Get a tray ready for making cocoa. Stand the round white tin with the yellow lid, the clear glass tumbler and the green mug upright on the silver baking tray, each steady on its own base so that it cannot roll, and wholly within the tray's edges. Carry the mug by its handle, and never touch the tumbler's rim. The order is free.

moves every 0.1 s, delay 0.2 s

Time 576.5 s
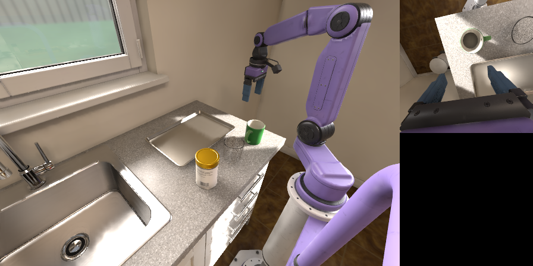C537 R558584428500600500431500428094e587509370

hold
R500501499500497500500
R499503497500492500500
R499505494500485500500
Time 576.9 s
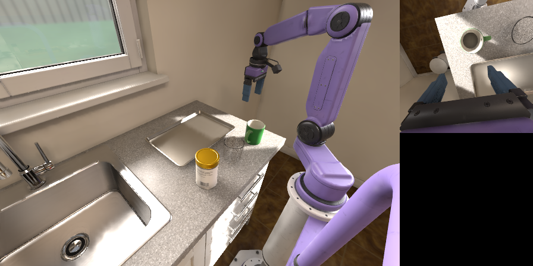C537 R558585428500600500431500428094e587509370

R499506491500479500500
R498508488500475500500
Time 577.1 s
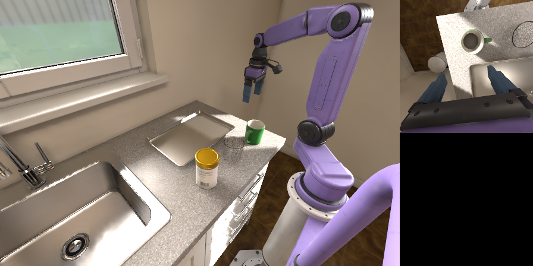C537 R557585427500600500437500422094e587509370

R497511485500472500500
R497513483500470500500
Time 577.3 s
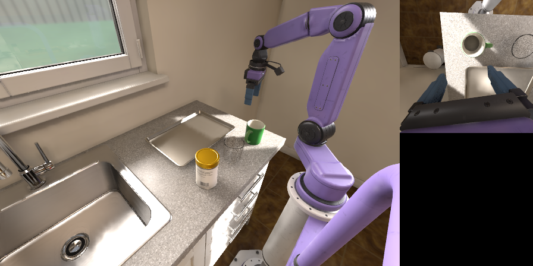C537 R557587425500600500452500412094e588509369

R497514481500469500500
R496515480500470500500
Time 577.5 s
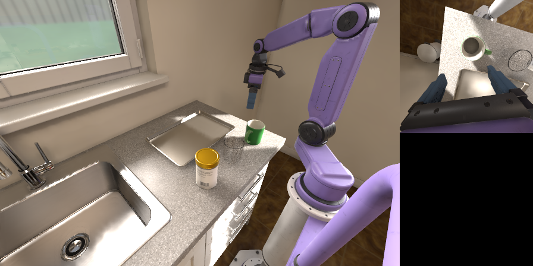C537 R557590421500600500473500404094e589509368

R496515479500472500500
R497515480500473500500
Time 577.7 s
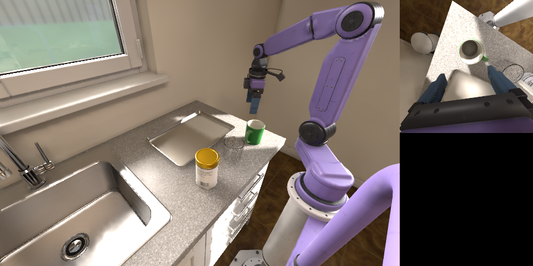C537 R556593417500600500497500400094e590509366

R497514482500474500500
R497512483500475500500
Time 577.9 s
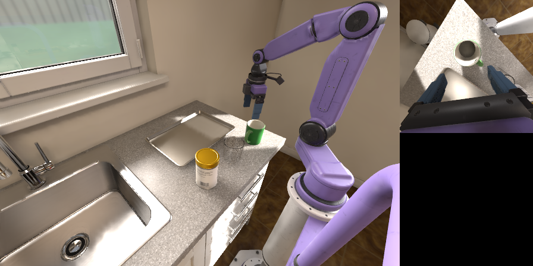C537 R555596412500600500518500402094e591509364

R497511484499477500500
R497511485499478500500
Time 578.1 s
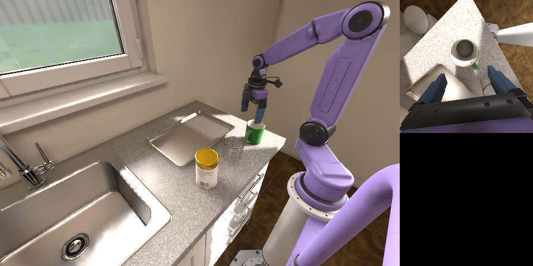C537 R554599408500600501537500407094e592508363

R497510486500479501500
R498508489500483501500
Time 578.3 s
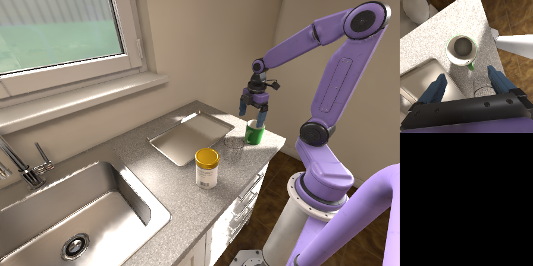C537 R554602405501600500553500415094e592508363

R499506492500487500500
R499504495500492500500
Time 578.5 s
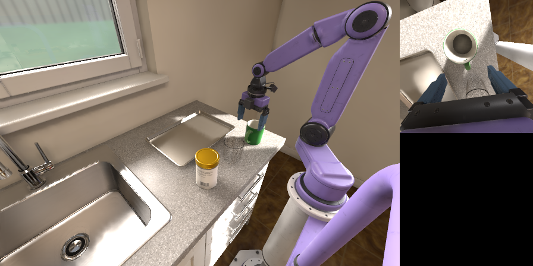C537 R553604402500600500566500424094e592508362

hold
hold
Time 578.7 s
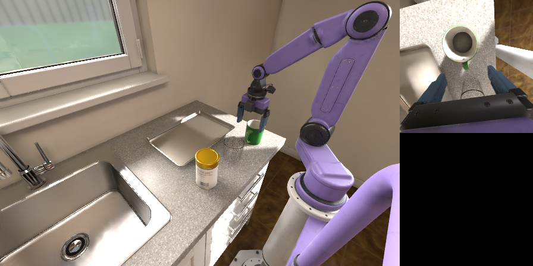C537 R553605400500600500572500431094e592508362

R500502500500500500460
R499514501500501500460
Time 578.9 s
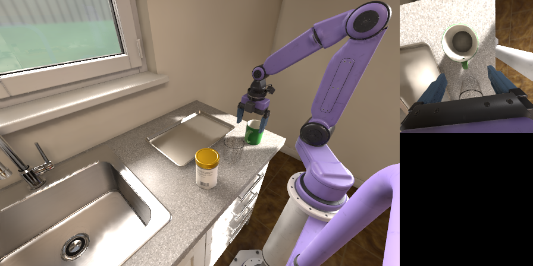C537 R553606400500600500573500431094e592508362

R499527502499501499460
R500535501
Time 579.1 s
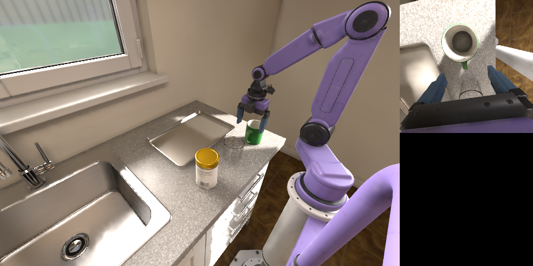C537 R553607400500600500573500431094e592508362

R500538500500500500470
R500533500
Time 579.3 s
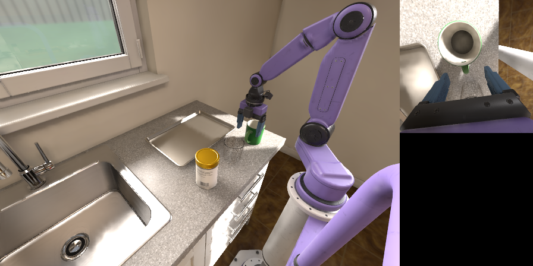C537 R553614401501600499572499431065e588509366

R500526500
R500518500
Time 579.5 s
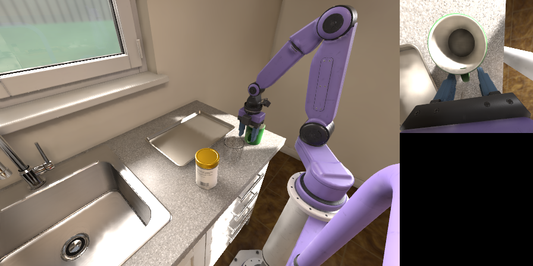C537 R553622401501600499572499431050e582510372

R500511500
R500505500
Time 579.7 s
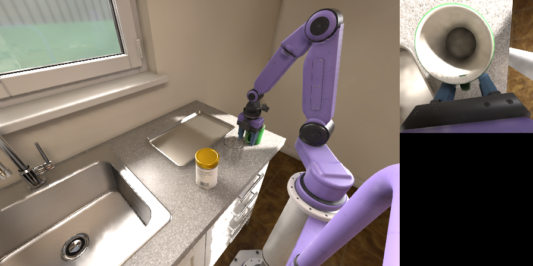C537 R553627401501600499572499431050e577512376

hold
hold
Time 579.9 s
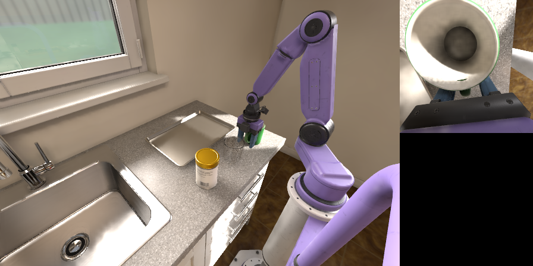C537 R552629401501600499572499431050e575513378

R501500500500500500460
R501500500500500500460
R500500500500500500460
hold
R500500500500500500461
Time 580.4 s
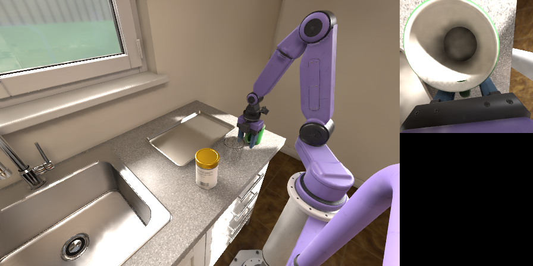C537 R553629401500600499572499431050e575513379

hold
R500498500
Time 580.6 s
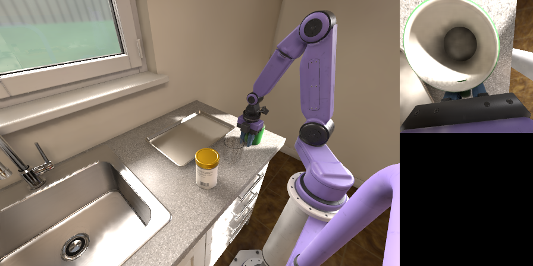C537 R553629401500600499572499431018e575513379

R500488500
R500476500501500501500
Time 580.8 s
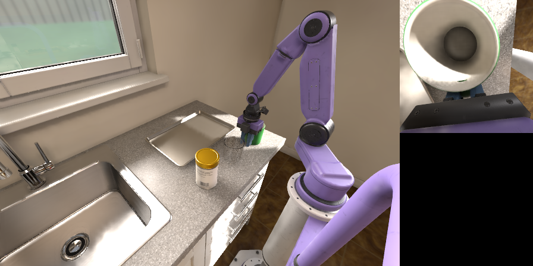C537 R553629401501600499572499431018e575513379

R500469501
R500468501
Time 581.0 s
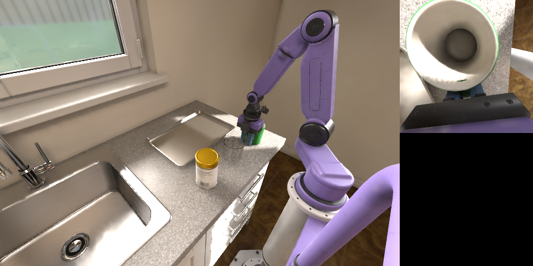C537 R553629400501600499572499431018e577512377

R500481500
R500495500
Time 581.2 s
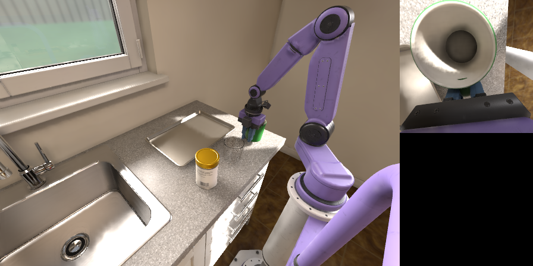C537 R553621401499600500572501431020e582510372

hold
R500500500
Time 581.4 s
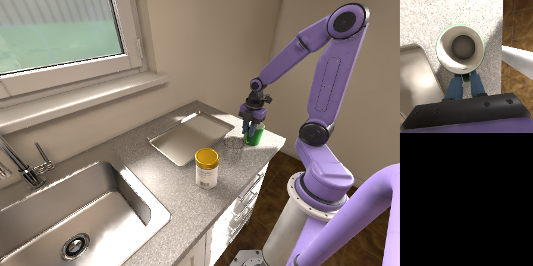C537 R553616401499600500572501431022e586509368

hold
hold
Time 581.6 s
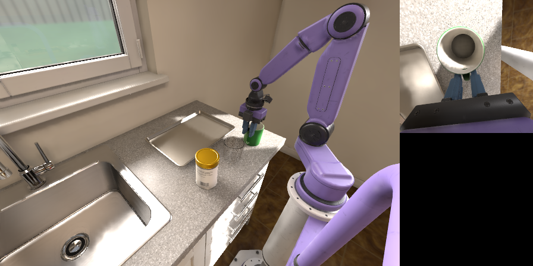C537 R553616401500600500572500431022e586509368

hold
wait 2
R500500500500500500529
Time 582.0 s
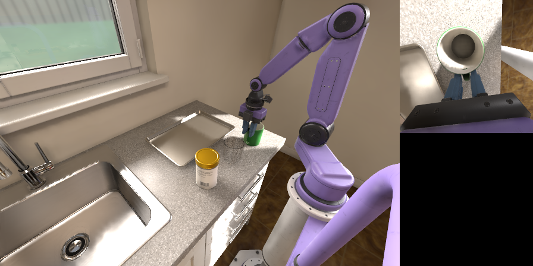C537 R553616401500600500572500431022e586509368

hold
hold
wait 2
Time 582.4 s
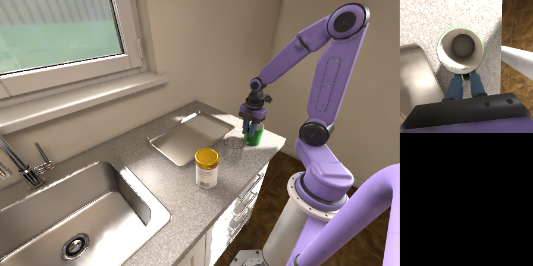C537 R553616401500600500572500431021e586509368

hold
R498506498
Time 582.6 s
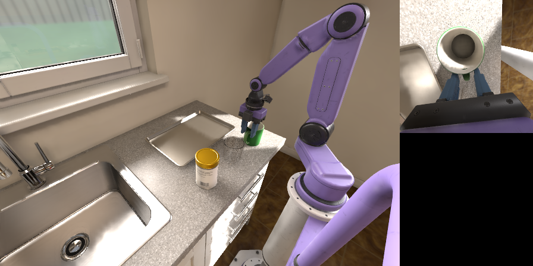C537 R553616401500600500572500431050e586509368

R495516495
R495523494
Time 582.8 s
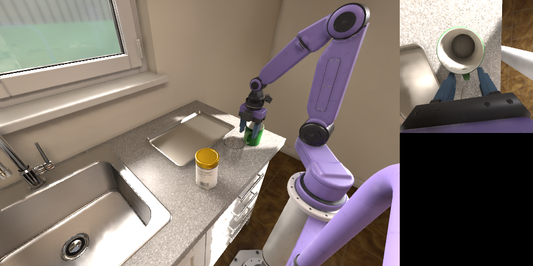C537 R553616401500600500572500431050e586509368

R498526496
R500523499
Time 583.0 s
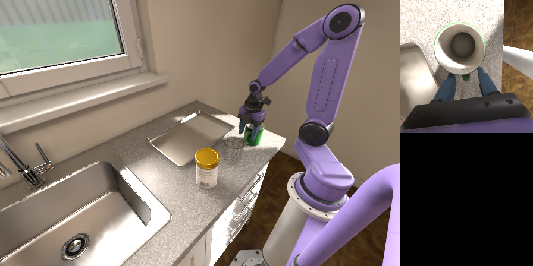C537 R552619400500600500572500431050e583510370

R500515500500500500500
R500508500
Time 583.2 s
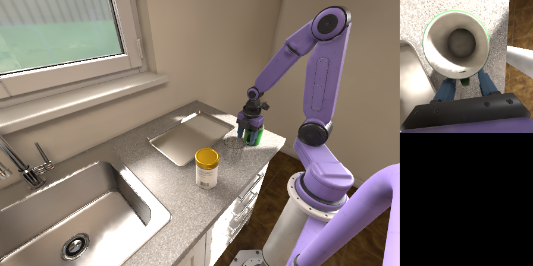C537 R551625399500600500572500431050e578511374

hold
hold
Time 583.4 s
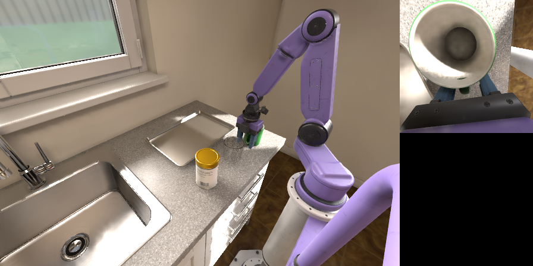C537 R551629399500600500572500431050e575512377

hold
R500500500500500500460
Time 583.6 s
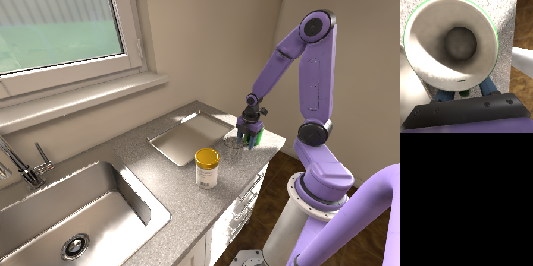C537 R551629399500600500572500431050e574512378

R500500500500500500460
R500500500500500500460
R500500500500500500470
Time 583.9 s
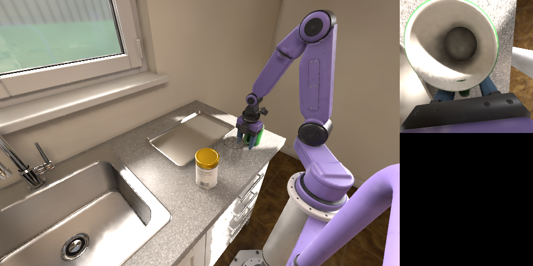C537 R551629399500600500572500431050e574512377

hold
hold
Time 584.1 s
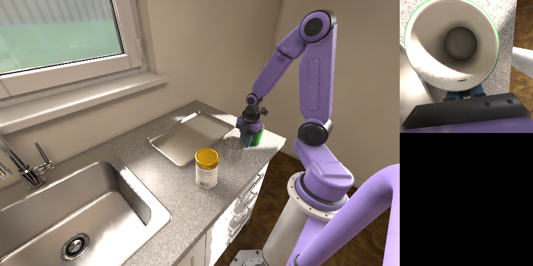C537 R551629399500600500572500431018e574512377

R500494500
R500482500
R500472501
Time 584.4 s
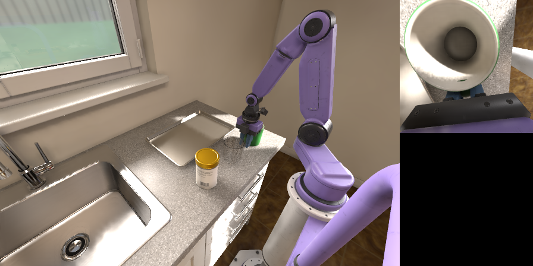C537 R551629399500600500572500431018e574512378

R500467501
R500473500
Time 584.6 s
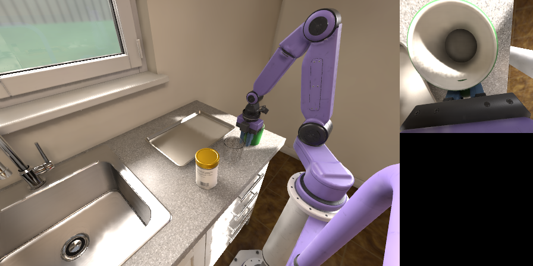C537 R551626399500600500572500431018e577511375

R500487500
hold
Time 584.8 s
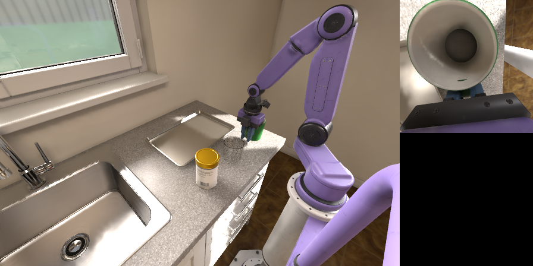C537 R551619399500600500572500431018e583509370

hold
hold
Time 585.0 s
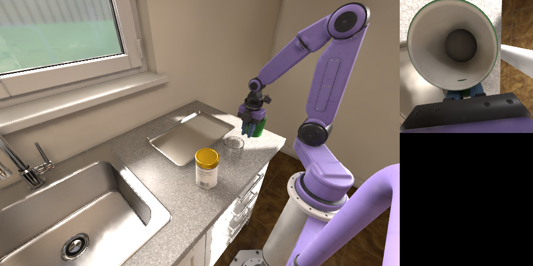C537 R551615399500600500572500431018e585509367

hold
R487498507500495499500
R474496513500490499500
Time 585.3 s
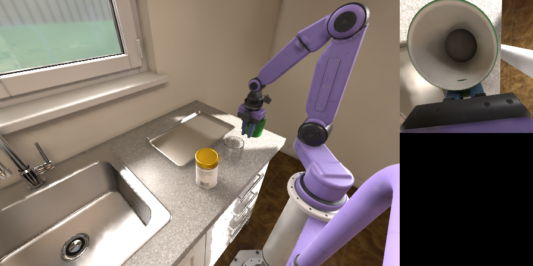C537 R551615399500600500572500431018e585509368

R465495518501486499500
R460496521501484500500
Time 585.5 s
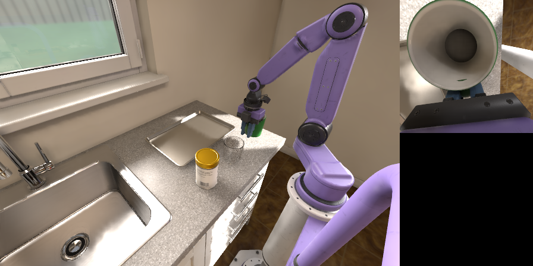C537 R549615400500600499574500433018e583509369

R459498521501483500500
R459499521501483500500
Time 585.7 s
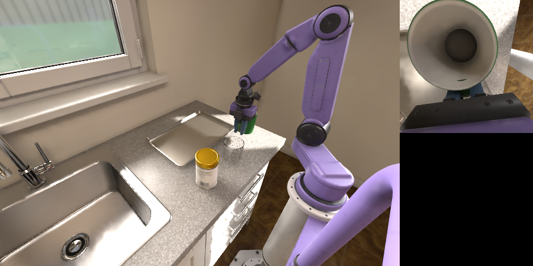C537 R541614404501600500581499441018e578510372

R458499522500483500500
R457499523500484500500e471516519
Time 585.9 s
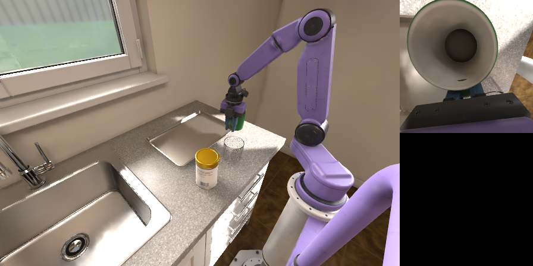C537 R532614408501600500588499453018e571512376

R458500522501485500500
R462503520501487501500
